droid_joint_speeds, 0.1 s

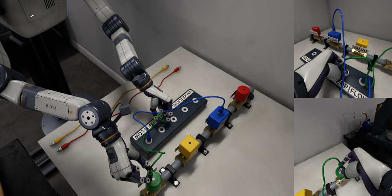R joints 71 21 -60 45 25 -46 105, 871 -253 182, 60 40 -69, 55 -84 -1, 3, tips 16 35 124, 15 61 125, 7 45 63, -10 43 56, -22 42 51. L joints 54 -3 -45 55 0 -60 96, 770 -31 95, 37 -46 -80, -78 -62 0, 3, tips 15 -35 124, 16 -61 125, 7 -45 63, -10 -43 56, -22 -42 51. Torso joints 722. Base. Camera 1019 -456 807, -39 52 -76, 80 60 0

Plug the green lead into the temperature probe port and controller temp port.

[0.02, -0.14, 0.02, -0.24, 0.03, 0.04, 0.01, 1.00, 0.000, 0.000, 0.000, 0.000, 0.000, 0.000, 0.000, 0.000, 0.000, 0.000, 0.000, 0.000, 0.000, 0.000, 0.000, 0.10, -0.04, -0.16, -0.22, 0.08, 0.13, 0.12, 1.00, 0.000, 0.000, 0.000, 0.000, 0.000, 0.000, 0.000, 0.000, 0.000, 0.000, 0.000, 0.000, 0.000, 0.000, 0.000, 0.004, 0.000, 0.000, 0.00]
